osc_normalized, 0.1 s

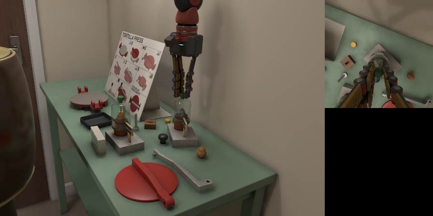R 563 -320 159, 0 0 -100, 0 -100 0, 18. Camera -172 -760 431, 76 54 -36, 59 -81 3

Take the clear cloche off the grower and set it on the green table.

[-0.001, 0.002, 0.010, 0.000, 0.000, 0.000, 0.80]
